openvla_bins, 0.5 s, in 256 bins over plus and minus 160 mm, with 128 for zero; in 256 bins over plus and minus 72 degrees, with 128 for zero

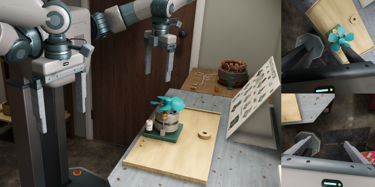R -206 62 788, -4 92 39, -53 31 -79, 128. L 66 -76 1187, -4 92 40, 67 32 -67, 100. Base. Camera 635, 4 -92 -39

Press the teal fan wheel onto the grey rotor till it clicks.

done
